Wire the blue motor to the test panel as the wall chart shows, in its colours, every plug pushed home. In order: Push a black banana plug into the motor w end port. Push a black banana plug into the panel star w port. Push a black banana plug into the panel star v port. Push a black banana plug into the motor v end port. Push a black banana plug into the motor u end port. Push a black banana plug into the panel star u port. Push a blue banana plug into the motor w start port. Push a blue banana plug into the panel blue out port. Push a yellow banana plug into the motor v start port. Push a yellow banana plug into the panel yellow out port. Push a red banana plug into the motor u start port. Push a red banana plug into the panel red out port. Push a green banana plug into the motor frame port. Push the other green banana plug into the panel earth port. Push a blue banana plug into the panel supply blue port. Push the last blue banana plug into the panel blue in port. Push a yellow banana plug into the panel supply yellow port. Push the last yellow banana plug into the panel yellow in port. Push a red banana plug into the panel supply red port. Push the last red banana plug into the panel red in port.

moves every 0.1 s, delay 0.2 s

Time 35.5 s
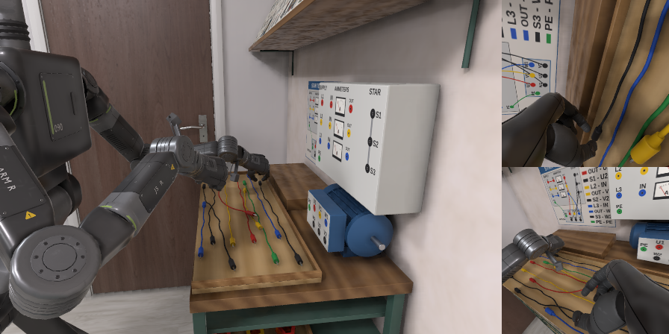C516 R470569449473567569593500536014t515527625i515567625m506544574r490540566l479539560e436562335 L508599536504574567400506499007t515470624i516438625m506456574r490460566l479461559e405573516

L499504499
hold
Lt503501501
Lt503498501i500502500
Lt503496500i500504500
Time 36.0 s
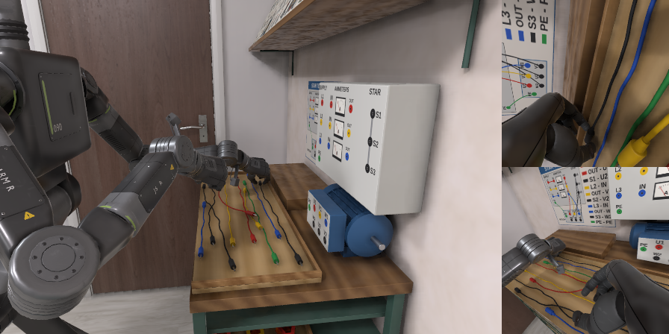C516 R470569449473567569593500536014t515527625i515567625m506544574r490540566l479539560e436562335 L508601536504574567400506499009t512470624i516437625m506456574r490460566l478461560e405573515

Lt503495500i500504500
Lt503494500i500505500
Li501505500
Lt503494500i501506500
L498503501500500501500t503498500i501507500
